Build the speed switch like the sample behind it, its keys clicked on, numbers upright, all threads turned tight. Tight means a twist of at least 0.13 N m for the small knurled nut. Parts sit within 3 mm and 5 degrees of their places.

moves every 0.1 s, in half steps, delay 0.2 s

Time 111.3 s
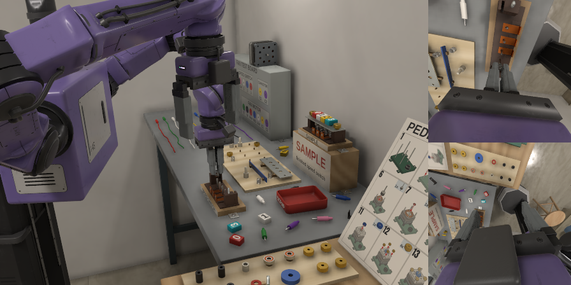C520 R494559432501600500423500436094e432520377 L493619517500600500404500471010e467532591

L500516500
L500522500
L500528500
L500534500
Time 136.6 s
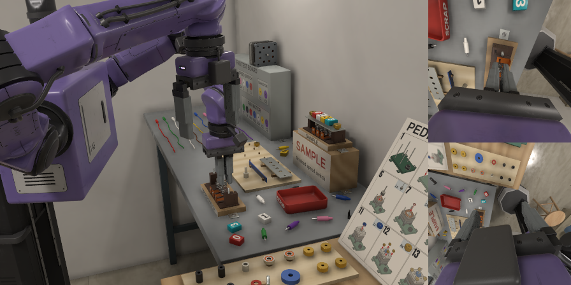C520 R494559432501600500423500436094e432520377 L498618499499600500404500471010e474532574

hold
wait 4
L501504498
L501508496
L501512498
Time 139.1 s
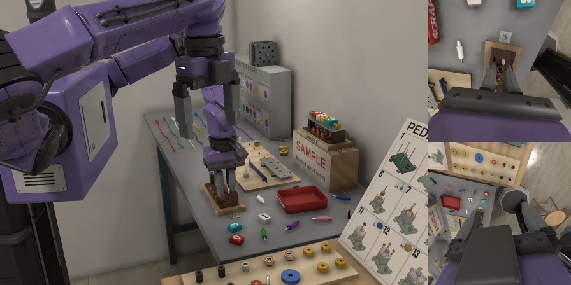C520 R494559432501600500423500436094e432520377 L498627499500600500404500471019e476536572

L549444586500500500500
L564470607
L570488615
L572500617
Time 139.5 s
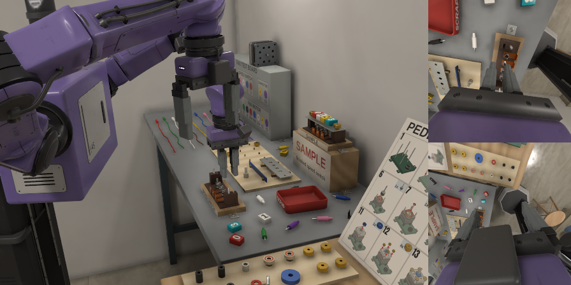C520 R493559432501600500423500436094e432520377 L501615504500600500404500471019e472531579

L570510615
L569524612
L557538594
L542550567
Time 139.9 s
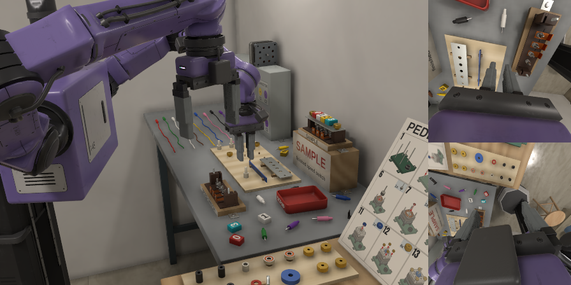C520 R494559432501600500423500436094e432520377 L513613524500600499404500471019e467532591

L521546537
L510530515
hold
L500502500
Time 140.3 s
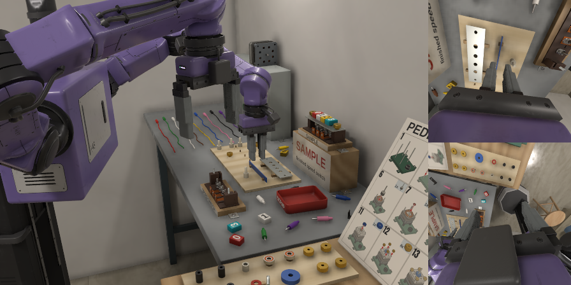C520 R494559432501600500423500436094e432520377 L523620540499600499404499471019e466537595

hold
hold
hold
hold
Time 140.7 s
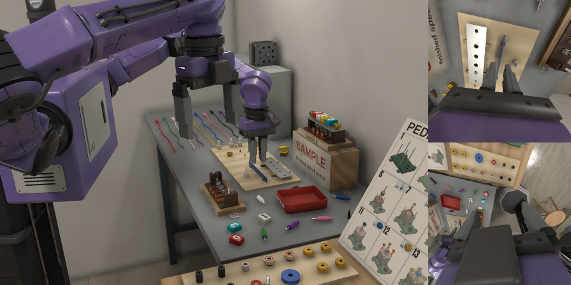C520 R494559432501600500423500436094e432520377 L523622540500600500404500471019e466538595

L501516498500500500497
L501532498
L501544498
L500538500
L500526500
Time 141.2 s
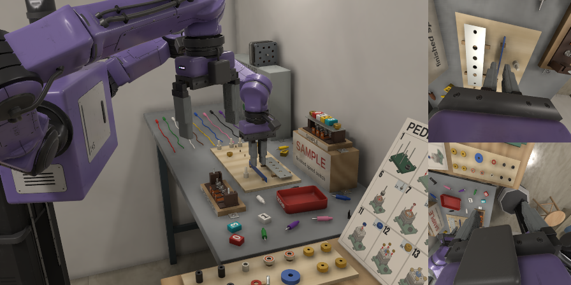C520 R493559432501600500423500436094e432520377 L523624540500600500404500471016e467539595

hold
hold
hold
hold
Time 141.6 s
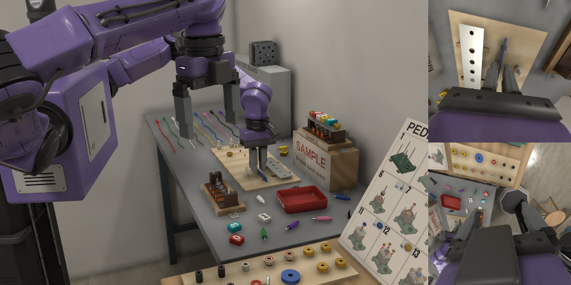C520 R494559432501600500423500436094e432520377 L523629540500600500404500471016e468541594

L500500500500500500484
hold
hold
hold
L500480500
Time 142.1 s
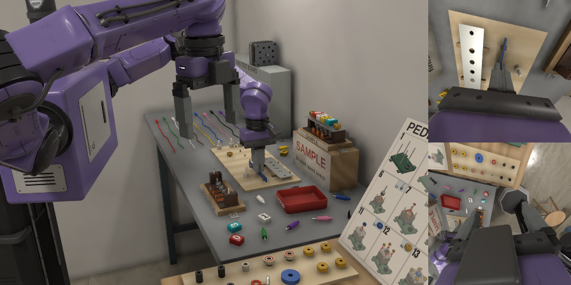C520 R494559432501600500423500436094e432520377 L523629540500600500404500471002e468541594

L500446500
L491414487
L475398468
L454412440e486448484
L438438415
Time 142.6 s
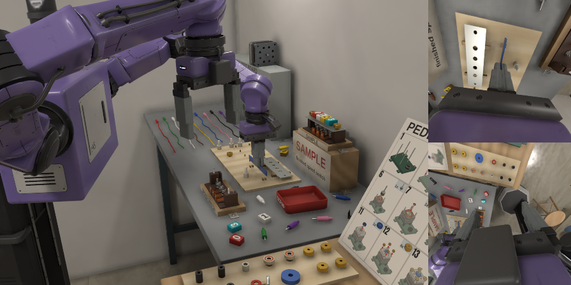C520 R494559432501600500423500436094e432520377 L523622540500600500404500471002e467538595

L424468398
L420490391
L421508393
L427526401
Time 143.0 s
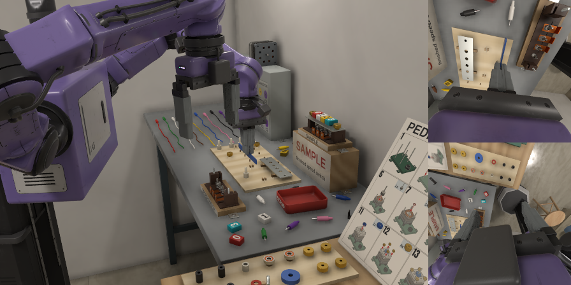C520 R493559432501600500423500436094e432520377 L514610527500600500404500471002e465530591

L443540426
L468542458
L488534484
hold
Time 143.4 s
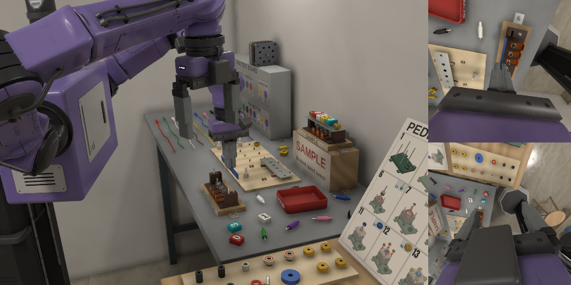C520 R493559432501600500423500436094e432520377 L501613509500600501404500471002e470529582

hold
hold
L500500500
hold
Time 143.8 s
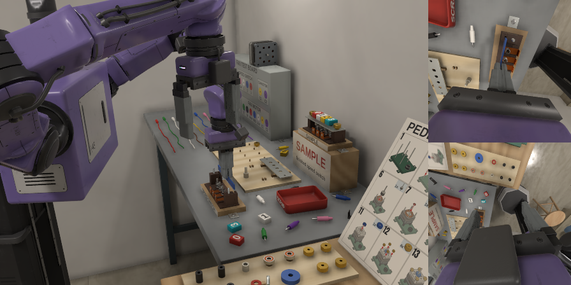C520 R494559432501600500423500436094e432520377 L500617507500600500404500471002e471531580

hold
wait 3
L499504502
L499508504
L499512504
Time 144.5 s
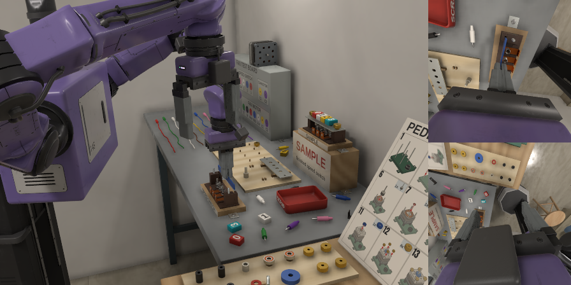C520 R494559432501600500423500436094e432520377 L500617507500600500404500471002e471531580

L499514502
hold
hold
hold
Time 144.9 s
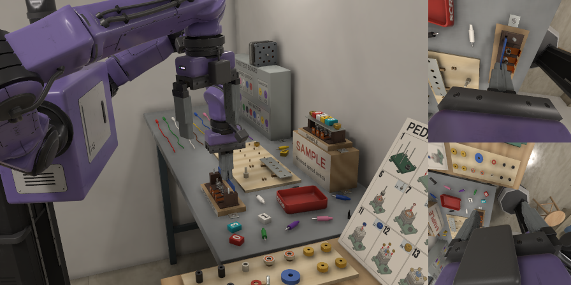C520 R494559432501600500423500436094e432520377 L500619508500600500404500471002e472532580

hold
hold
L498506501
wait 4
L496506501
hold
hold
hold
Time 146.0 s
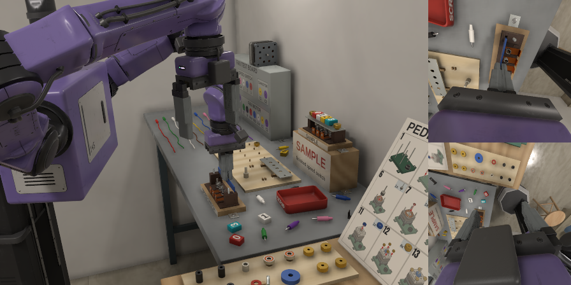C520 R493559432501600500423500436094e432520377 L500619508500600500404500471002e472532580

hold
hold
L498502501
hold
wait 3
